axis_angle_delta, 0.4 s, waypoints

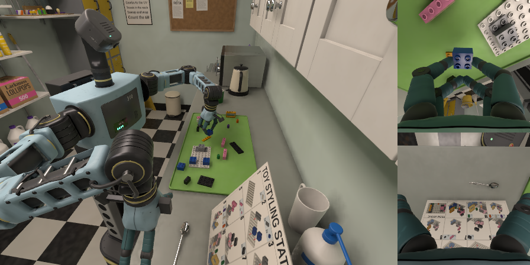R 467 -351 222, 0 0 -100, -25 97 0, 112, tips 19 -95 113, 19 94 113, -19 94 113, -19 -94 113. L 362 299 86, -16 8 -98, -40 -92 0, 25, tips 18 19 130, 19 -23 131, -19 -6 127, -19 5 127. Base. Camera 646 -520 636, -31 77 -55, 93 37 0

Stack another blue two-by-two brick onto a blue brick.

right position: 0.0 0.0 0.0; rotation: 0.87 -0.49 0.03 0.1; index: 0.0 0.0 0.0; middle: 0.0 0.0 0.0; ring: 0.0 0.0 0.0
left position: 4.7 -12.3 -0.1; rotation: -0.01 0.00 -1.00 38.8; gripper: 1.0; thumb: 0.0 -2.1 -0.9; index: 0.0 3.5 -1.7; middle: 0.0 1.7 -0.9; ring: 0.0 -1.7 -1.1
base: 0.0 0.0 0.0
